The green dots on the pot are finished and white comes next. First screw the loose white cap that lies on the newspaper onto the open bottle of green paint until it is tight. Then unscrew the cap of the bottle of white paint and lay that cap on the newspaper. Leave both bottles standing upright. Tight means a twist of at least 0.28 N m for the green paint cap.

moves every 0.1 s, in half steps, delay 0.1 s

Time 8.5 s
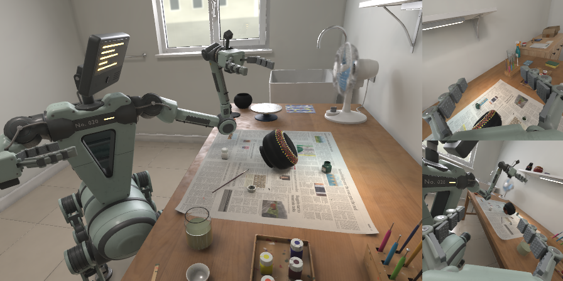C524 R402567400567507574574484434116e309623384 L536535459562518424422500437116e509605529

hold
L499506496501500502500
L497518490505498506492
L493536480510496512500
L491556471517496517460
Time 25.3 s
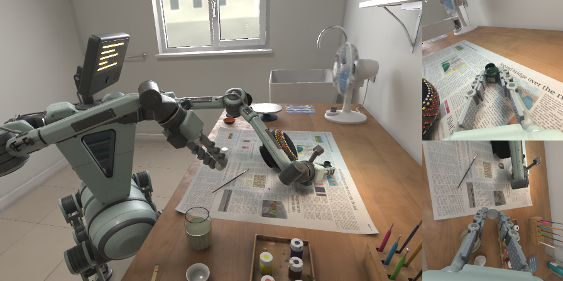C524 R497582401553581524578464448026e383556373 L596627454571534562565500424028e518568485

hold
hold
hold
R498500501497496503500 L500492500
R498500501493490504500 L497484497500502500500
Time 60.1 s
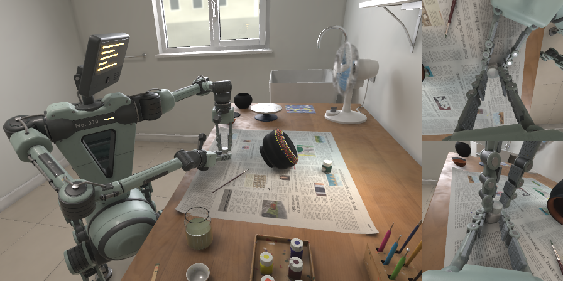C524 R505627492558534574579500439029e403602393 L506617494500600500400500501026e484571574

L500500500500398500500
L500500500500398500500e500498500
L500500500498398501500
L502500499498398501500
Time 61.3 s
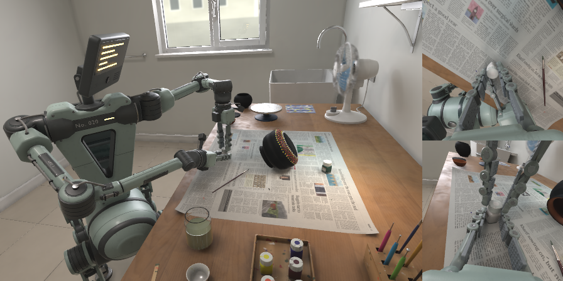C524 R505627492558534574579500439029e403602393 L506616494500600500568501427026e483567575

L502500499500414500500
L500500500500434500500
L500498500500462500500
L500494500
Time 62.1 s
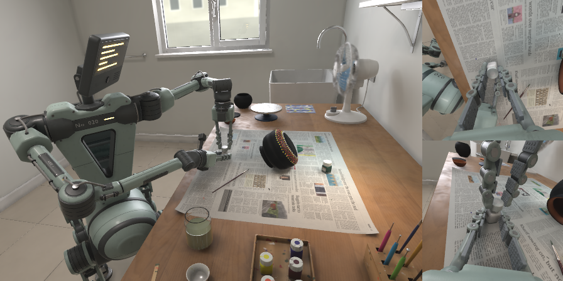C524 R505627492558534574579500439029e403602393 L506615494500600500598500479026e483565575

hold
hold
L500494500
R500500500500500500523 L503484500
L513478500
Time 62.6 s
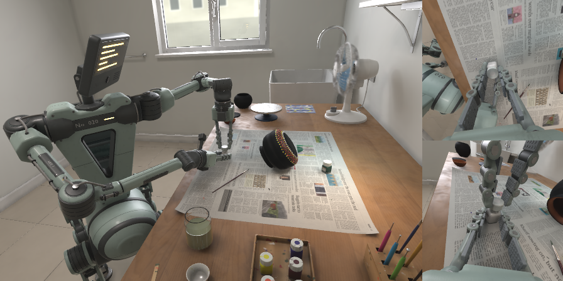C524 R505627492558534574579500439029e403602393 L506614494500600500598500479026e483566575

L527480498e511490491
L551490496e517484486
L571502495e523488481
L577512495e526498478
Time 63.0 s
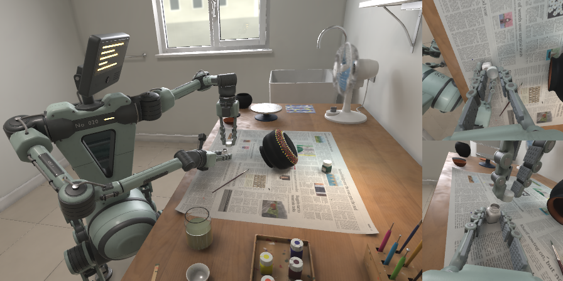C524 R505626492558534574579500439040e403602393 L513610493500600500598500479026e486564573

L570518496
R497498497 L548530499
R495494494 L526542499
R490488488 L511546501
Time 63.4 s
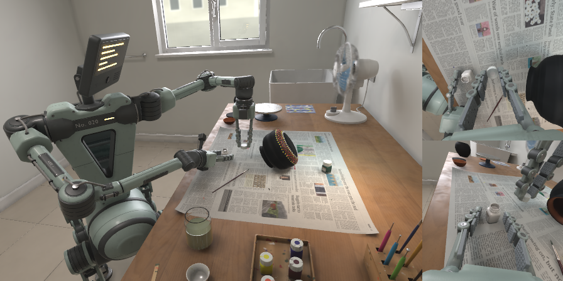C524 R505626492558534574579500439052e403602393 L527615492499600500598501479026e491564568

R485482482 L503542500
R484480477 L500530500
R482480476 L500520500
R481480477 L500510500
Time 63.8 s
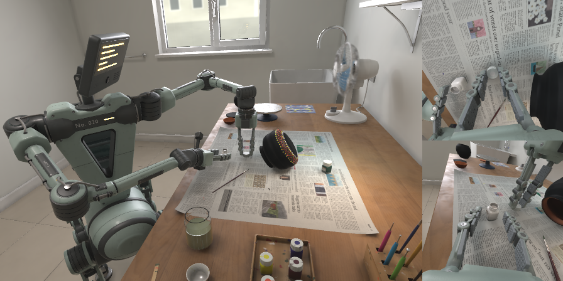C524 R502623488558534574579500438052e400599389 L528623492500600500598500479026e491563568

R482480479 L500504500
R487484485
R492490491 L500500500500500500520
R496496495
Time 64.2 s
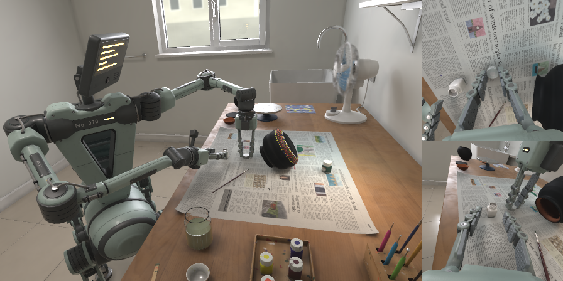C524 R498619484558534574579500438052e396597384 L528625492500600500598500479026e491563569

hold
hold
hold
R500500500
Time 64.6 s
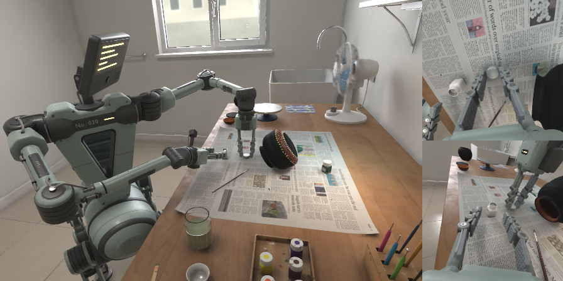C524 R497618483558534574579500439052e396597384 L528625492500600500598500479035e491563569

hold
hold
hold
hold
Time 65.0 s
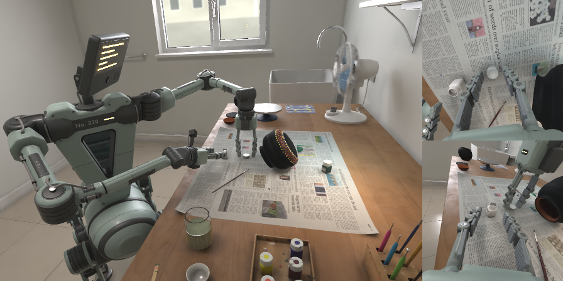C524 R497618483558534574579500439052e396597384 L528625492500600500598500479046e491563569

hold
hold
hold
hold
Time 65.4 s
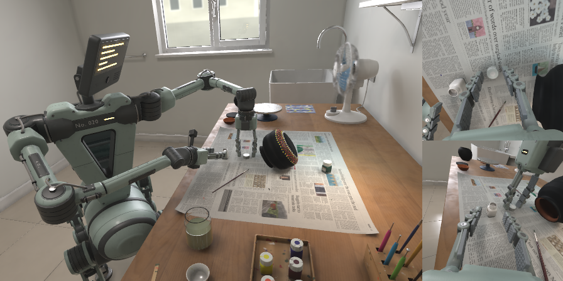C524 R497618483558534574579500439052e396597384 L528625492500600500598500479046e491563569

hold
R499496498497502503506 L500492500
R497490497494504502513 L498482501500500500509
R496480495488506505500 L497468503499500496500
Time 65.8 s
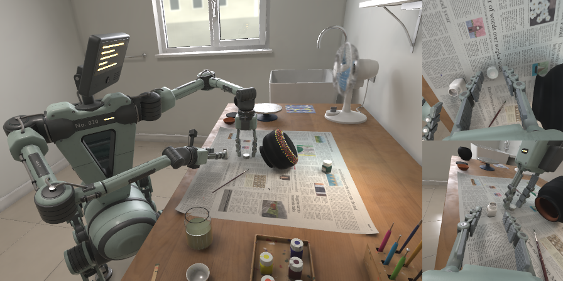C524 R497618482558535574579500438052e396595383 L528624492500600500598500479046e491563569

R496474493485510507519 L494456500498500491519
R496468493481512508500e516388500 L490448501497500484500e485504513
R494468492481510511519e512402505 L484448503498500476527e475504521
R495468491482512510500 L480450504497500471500e471502522
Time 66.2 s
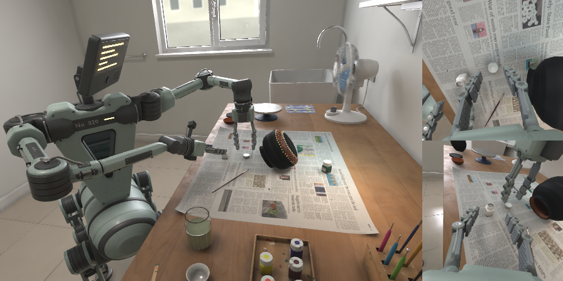C524 R497614481560544567575497434064e399575382 L528617492505600499598495479052e488563571

R495468491481512508503 L478450502498500470511
R495468491481512508500 L481452503497500471500
R494472492484510509500 L483456501497500474500
R496478495488508507500 L487466500499500480500
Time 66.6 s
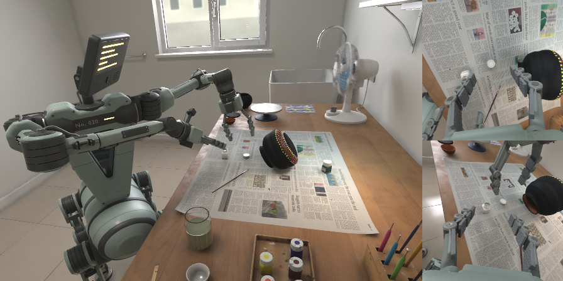C524 R495606479562558552568492427080e400559385 L523604493530595496593470479081e482563576

R497488497491504505500 L493480501500500487500
R500494497 L497492500
L500496500499500498500
L500500500
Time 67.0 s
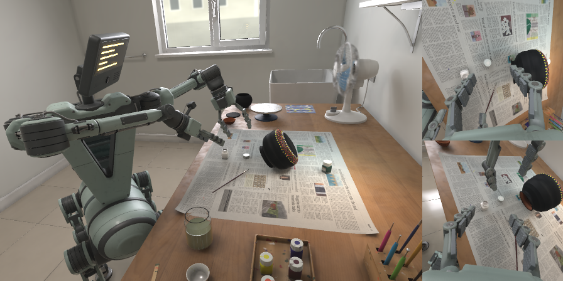C524 R495602478562564545566489426080e401553387 L521599493540591495589460480081e479563577

hold
hold
R500500500
hold
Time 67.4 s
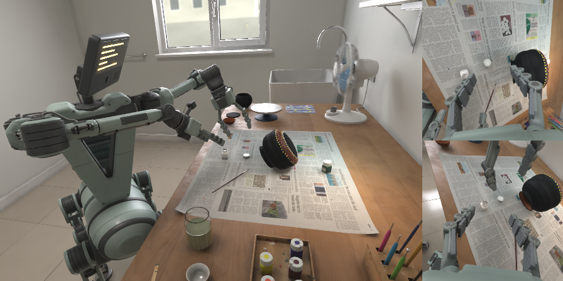C524 R495602478562564546566489426080e401553387 L521599493541591495589459480081e479563577

hold
hold
hold
hold
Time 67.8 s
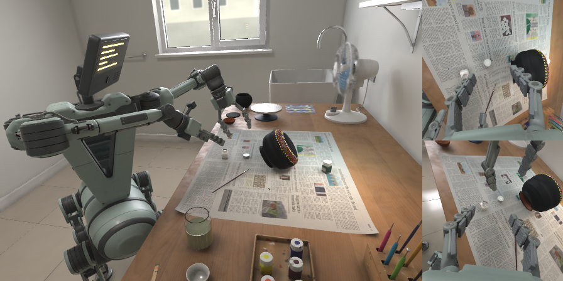C524 R495602478562564546566489426080e401553387 L521599493541591495589459480081e479563577

hold
hold
hold
hold
